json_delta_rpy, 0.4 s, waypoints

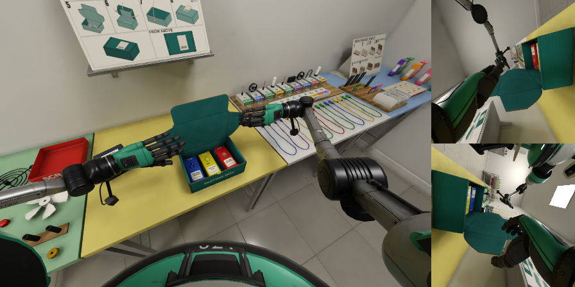R 566 -129 1053, 46 82 -34, -80 55 23, 69, tips 15 5 125, 21 89 126, 4 89 125, -13 90 122, -28 92 108. L 419 199 1052, 92 -20 -35, 13 96 -23, 30, tips 57 -103 74, 27 -143 98, 4 -153 102, -18 -144 100, -40 -124 85. Base. Head 0 48. Camera 85 0 1446, 66 0 -75, 0 -100 0

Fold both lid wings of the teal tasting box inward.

{"right": {"position": {"x": 0.1, "y": -0.1, "z": -0.1}, "grip": 0.73, "thumb": {"thumb_x": 0.0, "thumb_y": -0.3, "thumb_z": 0.0}, "index": {"index_x": 0.0, "index_y": 0.2, "index_z": 0.0}, "middle": {"middle_x": 0.0, "middle_y": 0.2, "middle_z": 0.0}, "ring": {"ring_x": 0.0, "ring_y": -0.7, "ring_z": 0.0}, "little": {"little_x": 0.0, "little_y": 0.1, "little_z": 0.0}}, "left": {"grip": 1.00, "thumb": {"thumb_x": -39.1, "thumb_y": 113.1, "thumb_z": 49.5}, "index": {"index_x": -2.2, "index_y": 31.4, "index_z": 25.2}, "middle": {"middle_x": 2.0, "middle_y": 46.1, "middle_z": 22.8}, "ring": {"ring_x": 8.2, "ring_y": 104.3, "ring_z": -26.8}, "little": {"little_x": 17.9, "little_y": 85.7, "little_z": -15.8}}, "base": {"forward": 0.0, "left": 0.1, "turn_left": 0.0}}
